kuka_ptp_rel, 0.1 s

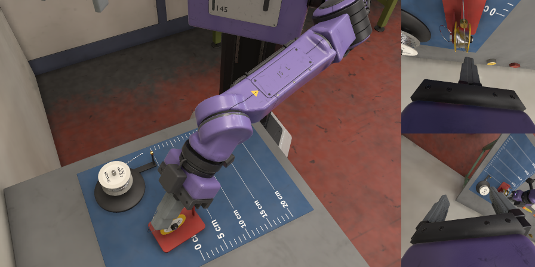R joints 143 -1 14 29 57 -154 74, 553 -197 355, 0 0 -100, 0 100 0, 94. L joints 110 3 56 40 -38 -53 4, 770 29 100, 57 -32 -76, 60 80 11, 0. Torso joints 616. Camera 983 177 675, -57 -20 -79, -33 94 -1

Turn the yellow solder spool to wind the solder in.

R: PTP_REL {A1 0.14, A2 0.02, A3 -0.03, A4 0.21, A5 -0.15, A6 0.22, A7 -0.18}
L: PTP_REL {A1 1.01, A2 0.61, A3 -0.25, A4 1.59, A5 -0.13, A6 0.15, A7 0.73}
